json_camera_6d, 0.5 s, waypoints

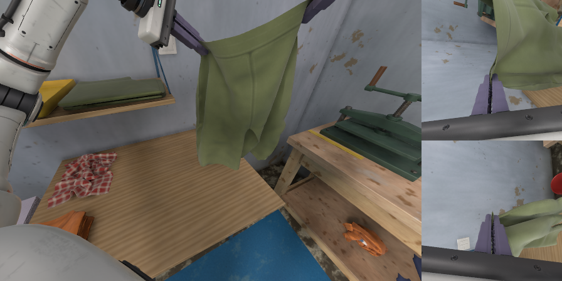R 199 -266 293, -8 -11 99, 0 99 11, 3. L -22 -266 406, 63 6 77, -22 97 10, 4. Base. Head 26 37. Camera 1382, 0 -80 -61
{"right": {"position": [0.199, -0.266, 0.293], "rotation": [0.997, -0.008, 0.080, -0.001, 0.994, 0.109], "gripper": 0.003}, "left": {"position": [-0.022, -0.266, 0.406], "rotation": [0.745, 0.230, -0.626, -0.216, 0.971, 0.099], "gripper": 0.004}, "base": [0.000, 0.000, 0.000], "head": [0.452, 0.651]}

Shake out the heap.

{"right": {"position": [0.208, -0.254, 0.293], "rotation": [0.963, 0.267, -0.035, -0.263, 0.959, 0.103], "gripper": 0.003}, "left": {"position": [0.002, -0.315, 0.435], "rotation": [0.765, 0.451, -0.459, -0.370, 0.892, 0.259], "gripper": 0.005}, "base": [0.000, 0.000, 0.000], "head": [0.451, 0.650]}
